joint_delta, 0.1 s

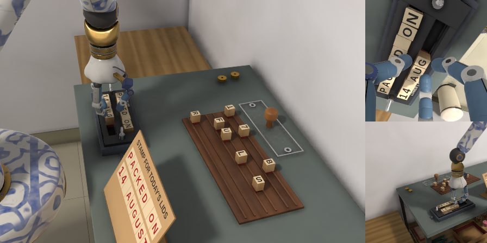R joints -5 34 44 121 -35 39 -104, 346 262 869, -2 2 -100, -100 7 3, 26, tips 0 -30 147, 15 8 147, -14 7 148. Torso joints 527. Base. Camera 270 -631 1499, 23 76 -61, 96 -27 3

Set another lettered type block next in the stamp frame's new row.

R513483480473545519566502t500499499i500500500m499501501 B500500500
